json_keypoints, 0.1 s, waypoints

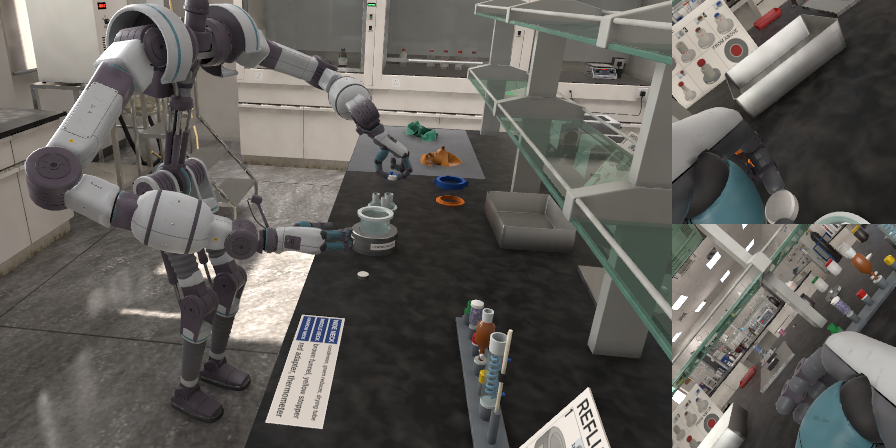R 635 -242 944, 34 93 -12, 94 -34 -1, 50, tips 22 23 153, 30 93 154, 6 94 154. L 601 346 911, 0 1 -100, -98 -19 0, 14, tips 24 -33 134, 26 -81 136, 9 -55 81. Base. Camera 1139 -1455 1512, -36 85 -39, 92 40 3
{"right": {"points": [594.0, -354.4, 958.0, 601.9, -230.4, 943.9, 667.4, -254.3, 943.2], "thumb": [21.8, 23.2, 153.1], "index": [30.0, 92.6, 154.1], "middle": [6.2, 94.1, 154.5]}, "left": {"points": [600.5, 345.0, 1030.8, 583.9, 342.4, 910.8, 617.3, 349.0, 910.9], "thumb": [24.4, -33.5, 133.5], "index": [26.3, -80.5, 135.5], "middle": [8.6, -55.3, 81.3]}, "base": [0.0, 0.0, 0.000]}

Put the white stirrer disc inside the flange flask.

{"right": {"points": [594.4, -354.1, 955.8, 601.5, -229.8, 942.2, 668.8, -254.2, 942.2], "thumb": [21.8, 21.8, 153.2], "index": [29.9, 93.9, 153.9], "middle": [6.1, 93.1, 153.7]}, "left": {"points": [612.2, 283.0, 1048.8, 596.5, 281.4, 928.9, 626.2, 285.4, 928.7], "thumb": [24.2, -34.6, 132.1], "index": [26.9, -76.4, 134.2], "middle": [8.6, -55.3, 81.2]}, "base": [0.0, 0.0, 0.001]}
